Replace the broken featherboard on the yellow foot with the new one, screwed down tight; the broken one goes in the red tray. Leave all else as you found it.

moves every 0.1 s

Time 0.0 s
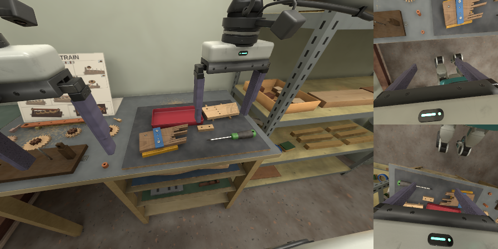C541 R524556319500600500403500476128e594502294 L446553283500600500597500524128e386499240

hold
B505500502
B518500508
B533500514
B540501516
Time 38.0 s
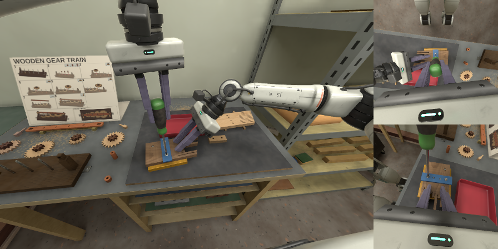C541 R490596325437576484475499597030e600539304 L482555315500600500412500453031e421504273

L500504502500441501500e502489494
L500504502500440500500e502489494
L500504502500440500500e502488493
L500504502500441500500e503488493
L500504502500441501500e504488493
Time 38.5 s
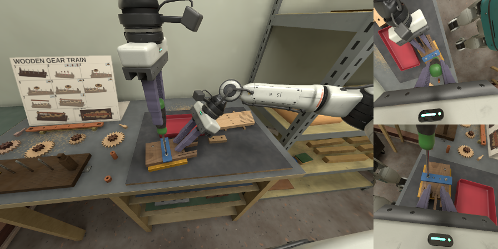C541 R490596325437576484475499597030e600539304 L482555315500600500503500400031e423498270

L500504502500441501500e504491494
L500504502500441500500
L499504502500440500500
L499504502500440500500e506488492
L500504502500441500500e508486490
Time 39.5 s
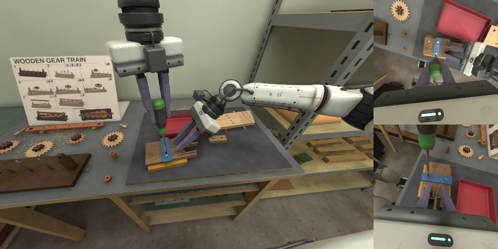C541 R490596325437576484475499597030e600539304 L482555315500600500577500564031e429486261

L499504502500441500500e500500500
L499504501500441500500e499501501
L499504501500445500500e501499499
L500504502500465500500e502498498
L500504502
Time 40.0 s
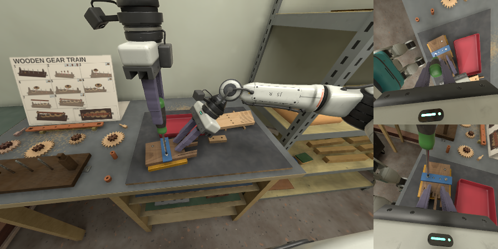C541 R490596325437576484475499597030e600539304 L482555315500600500502500600031e430485261

L500504502500497500500
hold
L499504502500502500500
L500504502500518500500
L500504502500535500500
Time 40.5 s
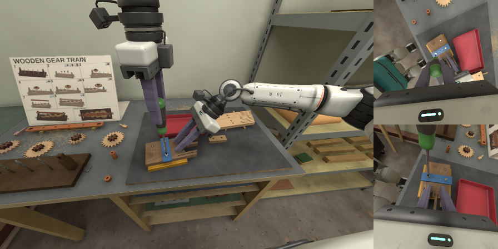C541 R490596325437576484475499597030e600539304 L482555315500600500521500598031e429486262

L499504502500543500500e492509508
L499503502500541500500e493508506
L499499502500528500500
L500495502500517500500
L500495501500527500500
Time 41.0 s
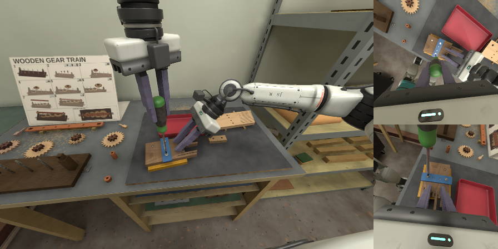C541 R490596325437576484475500597030e600539304 L482553315500600500573500569031e426490264

L500499501500544500500e496508506
L499501501500552500500
L500501501500553500500
L500501501499553500500e497511508
L500501501499553500500
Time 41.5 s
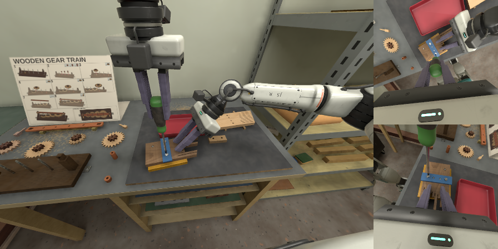C541 R490596325437576484475500597030e600539304 L482553315500600500597500477031e424496269

L500501501500553500500
L499501501500553500500e497510505
L500501501500553500500
L500501501500553500500
L500501501500554500500e499509505
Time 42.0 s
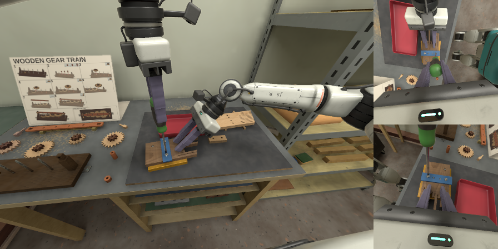C541 R490596325437576484475500597030e600539304 L482553315500600500531500405031e422503273

L500501501500554500500
L499501501500553500500
L499502501500553500500e499508504
L499505501500553500500e499502501
L500507501500545500500e498500500
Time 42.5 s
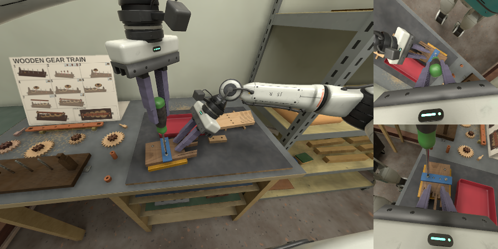C541 R490596325437576484475499597030e600539304 L482555314500600500436500423031e422507275

L499505501500506500500e499496498
L499504502500464500500e500492496
L500504502500445500500e501490495
L500504502500441501500e502490494
L500504502500441500500e502489494
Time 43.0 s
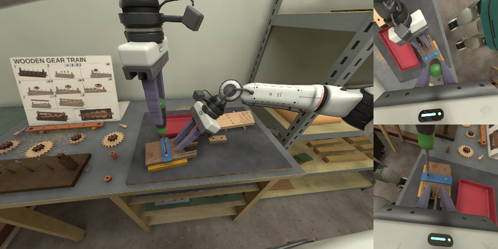C541 R490596325437576484475499597030e600539304 L482555315500600500503500400031e422502272

L499504502500440500500e502489494
L499504502500440500500e503489494
L500504502500441500500e504488493
L500504502500441500500e505489494
L500504502500441500500e504492495
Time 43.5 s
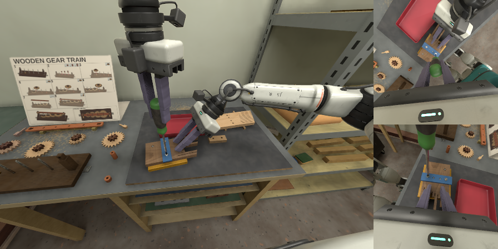C541 R490596325437576484475499597030e600539304 L482555315500600500591500459031e423496269

L499504502500440500500e504491495
L499504502500440500500e505489493
L499504502500441500500e507488492
L499504502500441500500e508487491
L499504502500440500500e509487491
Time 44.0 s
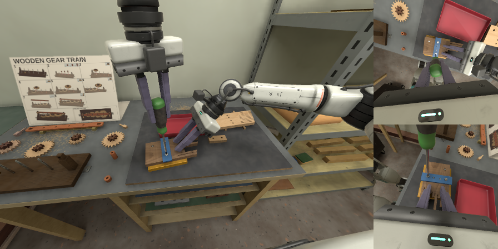C541 R490596325437576484475499597030e600539304 L482555315500600500577500564031e426490264

L499504502500440500500e510486490
L500504502500441500500e509489492
L500504502500445500500e503497498
L500504502500465500500e499502502
L499504502500487500500e498502502
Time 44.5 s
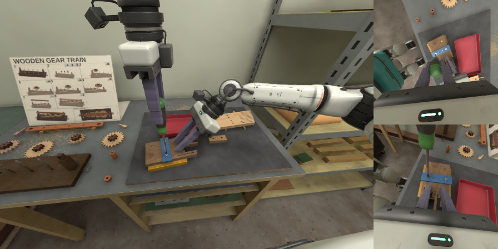C541 R490596325437576484475499597030e600539304 L482555315500600500502500600031e429486262

hold
hold
L499504502500518500500
L499504502500537500500
L499504502500543500500e493510508
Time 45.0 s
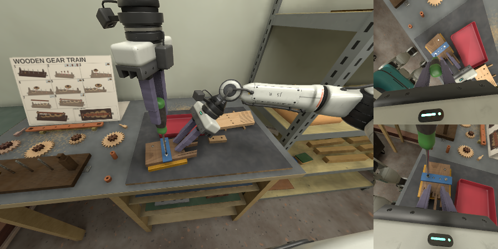C541 R490596325437576484475499597030e600539304 L482555315500600500537500593031e427489263

L499503502500541500500e495508506
L500499502500528500500
L500495502500517500500
L500495502500528500500
L499499501500544500500e496509507
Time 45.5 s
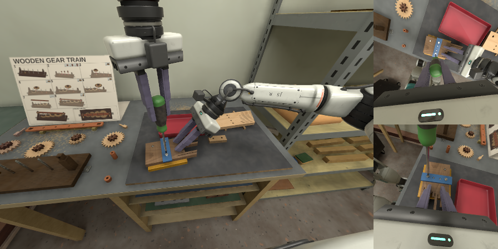C541 R490596325437576484475499597030e600539304 L482553315500600500584500555031e425492266

L499500501500551500500
L500501501500553500500e496510507
L500501501499553500500
L500501501499553500500
L500501501500553500500e498510506
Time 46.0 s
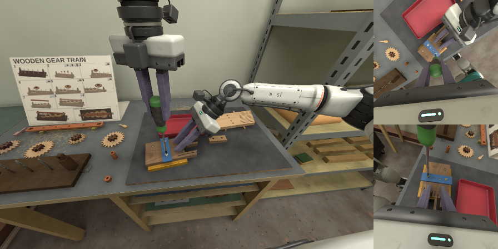C541 R490596325437576484475500597030e600539304 L482553315500600500591500458031e423499270

L500501501500553500500
L500501501500554500500
L500501501500554500500e498509505
L500501501500553500500
L500501501500553500500
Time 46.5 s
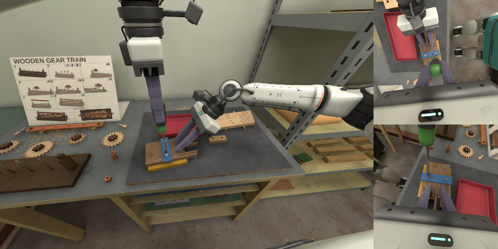C541 R490596325437576484475499597030e600539304 L482553315500600500511500401031e422504274

L499501501500553500500e499509504
L499502500500553500500e499501500
L499505501500553500500e498500499
L500507501500545500500e498504502
L499506502500506500500e498501500
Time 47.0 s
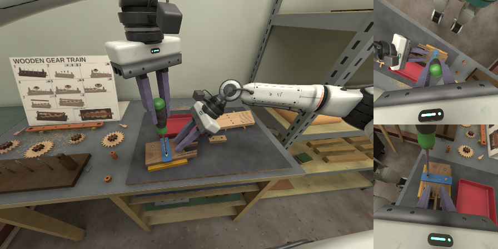C541 R490596325437576484475499597030e600539304 L482555314500600500431500428031e421507275

L499504502500464500500e500494497
L500504502500445500500e501491495
L500504502500441500500e502490495
L500504502500441500500e502490495
L500504502500441500500e502489494
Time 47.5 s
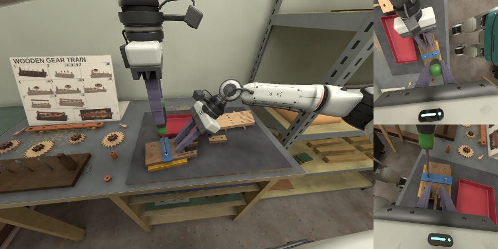C541 R490596325437576484475499597030e600539304 L482555315500600500525500403031e422502272

L500504502500440500500e502489494
L499504502500440500500e503489494
L499504502500441500500e504488493
L499504502500441500500
L499504502499440500500
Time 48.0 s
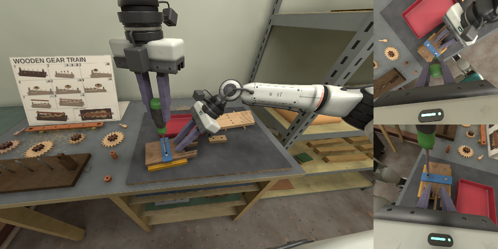C541 R490596325437576484475499597030e600539304 L482555315500600500598500480031e423496268

L499504502499440500500
L500504502500441501500
L500504502500441501500e508486491
L499504502500441500500e508485490
L499504502500441500500e508486490
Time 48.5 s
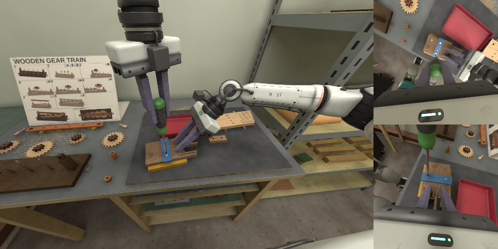C541 R490596325437576484475499597030e600539304 L482555315500600500561500579031e427490264

L499504501500440500500e510486489
L500504501500444501500e510488490
L500504502500465501500e507493494
L499504502
L499504502500497500500
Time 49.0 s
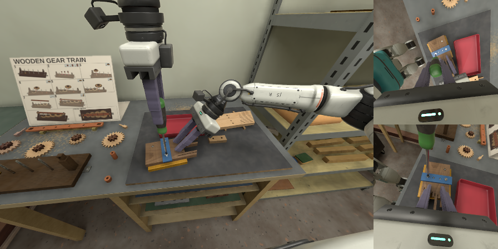C541 R490596325437576484475499597030e600539304 L482555315500600500502500600031e430485261

hold
L499504502500502500500
L499504502500518500500e491511509
L499504502500535500500
L499504502500542500500
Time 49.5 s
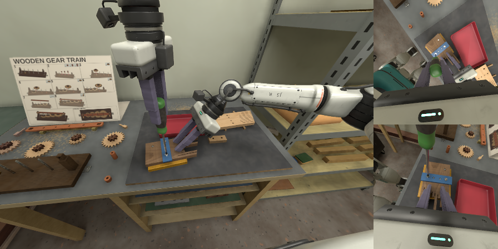C541 R490596325437576484475499597030e600539304 L482555315500600500537500593031e428488263

L499503502500541500500
L499500502500528500500
L499496502500517500500
L500495502500528500500e500502502
L500497501500544500500e499506505
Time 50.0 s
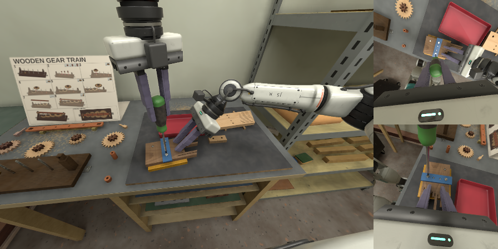C541 R490596325437576484475499597030e600539304 L482553315500600500584500555031e425492266

L500500501500551500500e498508506
L500501501500553500500e498508506
L500501501500553500500
L500501501500553500500e497510507
L500501501499554500500
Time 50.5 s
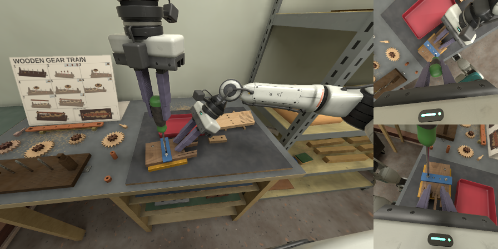C541 R490596325437576484475499597030e600539304 L482553315500600500591500457031e423497269

L500501501500554500500e499510507
L500502501500553500500
L499501501500553500500
L499501501500553500500e499509505
L500501501500553500500
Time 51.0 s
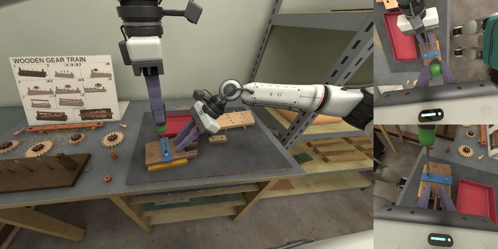C541 R490596325437576484475499597030e600539304 L482553315500600500511500401031e422503273

L500501501500553500500
L500501501500553500500e499508505
L499505501500553500500e498504502
L499508501500546500500e498504501
L500506501500506500500e499501500
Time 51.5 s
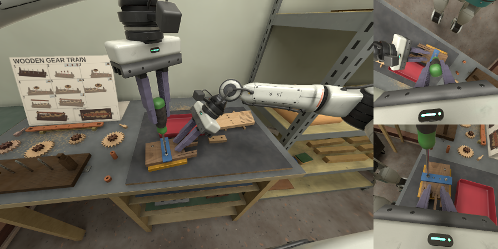C541 R490596325437576484475499597030e600539304 L482554314500600500430500428031e421507275

L500504501500463500500e500494497
L500504502500445500500e500491495
L499504502500442500500e500491495
L500504502499441500500e501490495
L500504502500440500500e502489494
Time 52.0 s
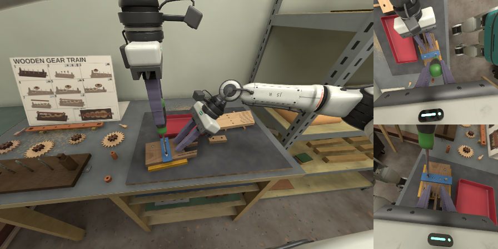C541 R490596325437576484475499597030e600539304 L482555315500600500525500403031e422503273

L500504502500440500500e502489494
L499504502500441500500e502489493
L499504502500441500500e503488493
L500504502500440500500e504488493
L499504502500440500500e505488493
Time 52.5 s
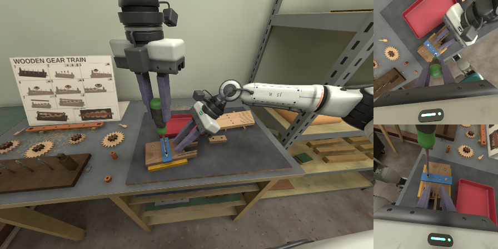C541 R490596325437576484475499597030e600539304 L482555315500600500598500480031e423496269

L499504502500441500500e506488492
L499504502500441500500e507487491
L499504502500440500500e508486491
L499504502500440500500e508487491
L499504502500441500500e509487491
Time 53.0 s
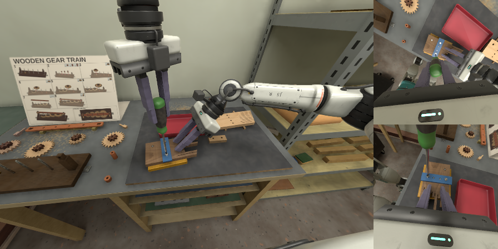C541 R490596325437576484475499597030e600539304 L482554315500600500561500579031e427489264

L499504502500441500500
L500504502500444500500e505494496
L500504502500465500500e502499499
L499504502500487500500e500501500
L499504502500497500500
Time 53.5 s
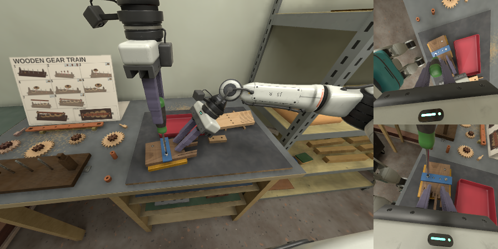C541 R490596325437576484475499597030e600539304 L482554315500600500502500600031e429486261

hold
L499504502500502500500
L500504502500518500500
L500504502500535500500
L499504502500542500500e493509508
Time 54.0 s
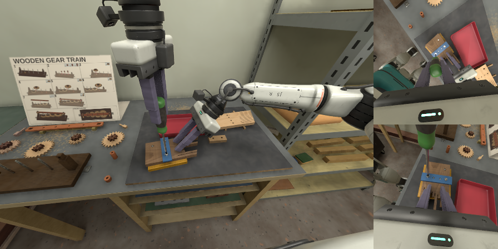C541 R490596325437576484475499597030e600539304 L482554315500600500537500593031e428488263

L499504502500541500500e493508506
L499500502500528500500e496505504
L499496502500517500500
L499495502500528500500
L500498501500544500500e497509507
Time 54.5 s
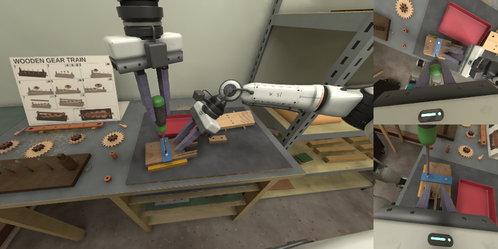C541 R490596325437576484475499597030e600539304 L482553315500600500584500555031e425492266

L500500501499551500500
L500500501499553500500e496511508
L500501502500553500500
L500501501500553500500
L500501501500553500500e497510505
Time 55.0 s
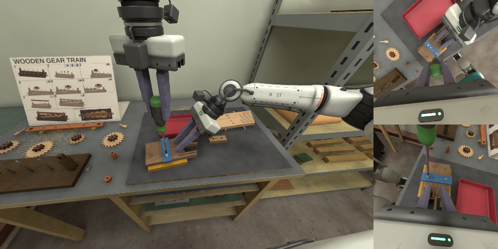C541 R490596325437576484475500597030e600539304 L482553315500600500591500458031e423499270

L500501501500553500500
L500501500500554500500
L500501501500554500500e498510506
L499501501500553500500
L500501501500553500500e500508505
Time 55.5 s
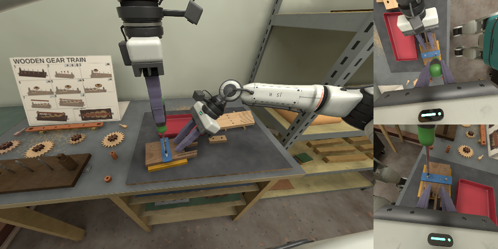C541 R490596325437576484475499597030e600539304 L482553314500600500510500401031e422504273

L500501501499553500500
L500502501500553500500e500503502
L499505501500553500500e498500499
L499507501500545500500e498504501
L499506501500506500500e498501500
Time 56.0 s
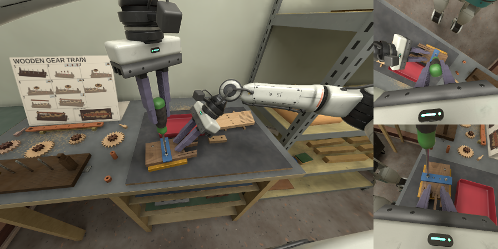C541 R490596325437576484475499597030e600539304 L482554314500600500430500428031e421507275

L499504502500464500500e500494497
L500504502499445500500e501491495
L500504502499441500500e502491495
L500504502500441500500e502490495
L500504502500441500500e502489494
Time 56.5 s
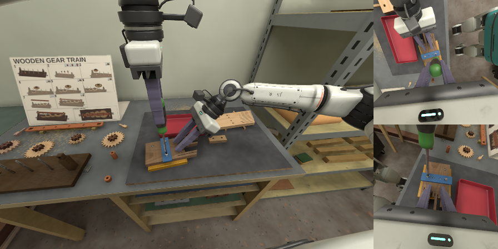C541 R490596325437576484475499597030e600539304 L482554315500600500525500403031e422502272

L500504502500440500500e503489494
L500504502500440500500e503489493
L500504502500441500500e504488493
L500504502500441500500
L499504502500440500500
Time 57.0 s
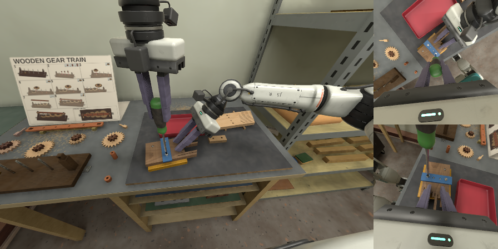C541 R490596325437576484475499597030e600539304 L482554315500600500598500480031e424495268

L499504502500440500500
L499504502500441500500
L499504502500441500500e507487491
L499504502500441500500e509486490
L500504502500440500500e509487490
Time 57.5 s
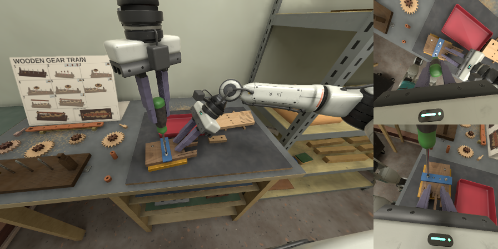C541 R490596325437576484475499597030e600539304 L482554315500600500561500579031e427489264

L500504501500440500500e510487490
L499504501500445500500e508491493
L499504502500466500500e503496497
L499504502499487500500
hold
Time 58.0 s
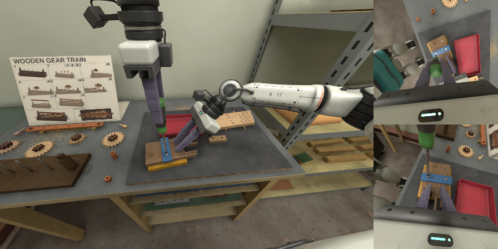C541 R490596325437576484475499597030e600539304 L482554315500600500502500600031e430485261

hold
L500503501
L500501502
L499498502
L499495501500503500500
L500496502500524500500
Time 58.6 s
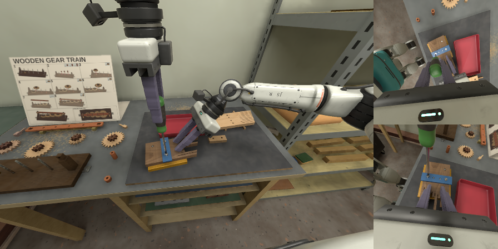C541 R490596325437576484475500597030e600539304 L482553315500600500504500600031e430485261

L500499504500547500500e494510509
L498501506500556500500e493512510
L498500507500557500500e494514511
L498500509500558500500e496515512
L498501510499558500500e498515512
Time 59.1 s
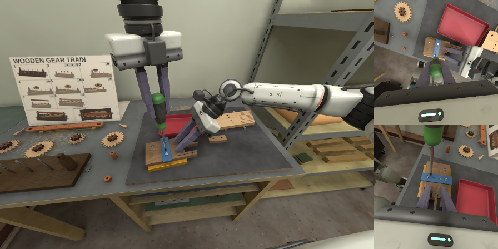C541 R490596325437576484475499597030e600539304 L481553317500600500587500549031e427492267

L498501511499558500500e499515512
L498501512500558500500e500514510
L497501513500558500500e501513508
L497501513500558500500e502513509
L497501512500558500500e503512508
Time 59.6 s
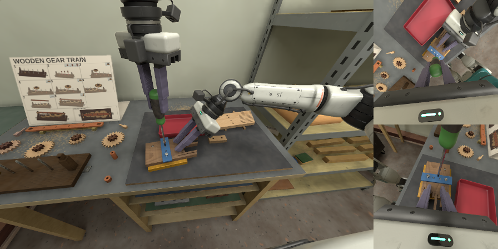C541 R490596325437576484475499597030e600539304 L480553323500600500583500444031e427500273

L497501512500558500500e503511507
L497500511500558500500e504510507
L498500510500558500500e504509505
L498501509500558500500e504508504
L498501508500558500500e503508504
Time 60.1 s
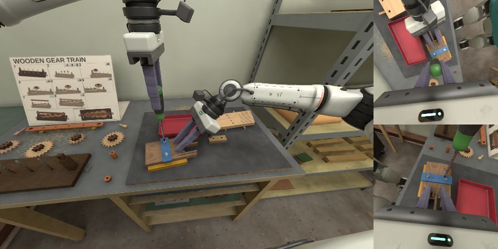C541 R490596325437576484475499597030e600539304 L479553329500600500486499401031e429506276

L499502506500558499500e500507503
L499503504500558500500e499506502
L498503502500558500500e498506502
L499503501500558500500
L499502502500558499500
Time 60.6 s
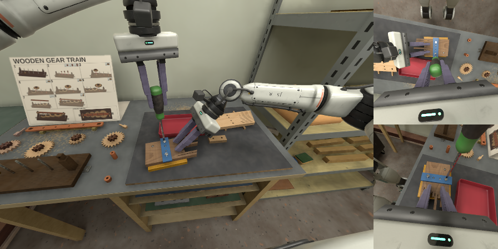C541 R490596325437576484475499597030e600539304 L478554330500600500405500469031e429510278

L500502502500554499500e499505502
L500501501500533500500
hold
L500500501500502500500
hold
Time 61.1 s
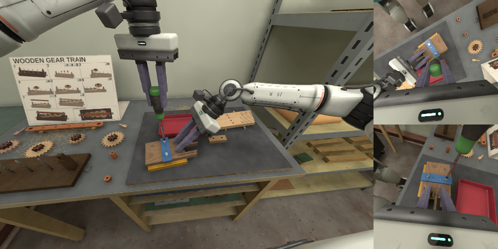C541 R490596325437576484475499597030e600539304 L478554330500600500402500521031e429511279

hold
L499502501
L499503501
L500506501
L500507501
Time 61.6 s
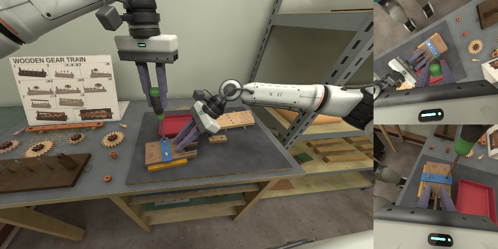C541 R490596325437576484475499597030e600539304 L478555330500600500402500521031e428512279

L500505501
hold
hold
L500505502499475500500
L500505502499450500500e500497499
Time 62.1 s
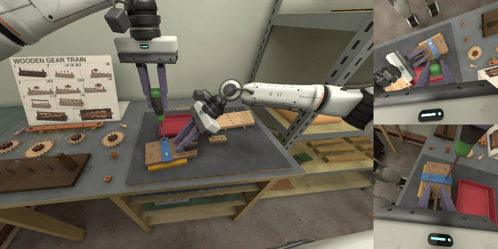C541 R490596325437576484475499597030e600539304 L478556330500600500400500494031e429512279

L500504502500443500500e499495498
L500503501500442500500e499495498
L500503502500441500500
L500503502500441500500e500495498
L500503502500442500500
